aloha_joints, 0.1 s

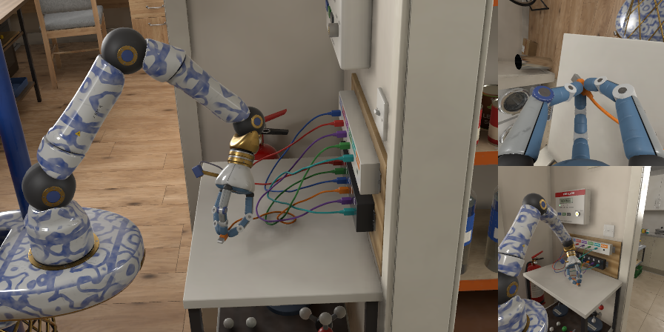R joints -25 32 -9 104 154 -74 143, 435 -4 943, -25 -59 -77, 29 71 -64, 6, tips 0 -6 144, 13 6 146, -13 6 145. Torso joints 514. Base. Camera 553 -1216 1763, -4 88 -48, 100 1 -6
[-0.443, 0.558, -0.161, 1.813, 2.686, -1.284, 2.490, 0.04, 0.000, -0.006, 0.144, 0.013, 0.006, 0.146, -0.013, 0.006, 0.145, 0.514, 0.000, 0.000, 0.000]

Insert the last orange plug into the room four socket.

[-0.466, 0.516, -0.142, 1.809, 2.570, -1.262, 2.369, 0.00, 0.000, -0.003, 0.143, 0.001, 0.003, 0.140, -0.001, 0.003, 0.139, 0.514, 0.000, 0.000, 0.000]
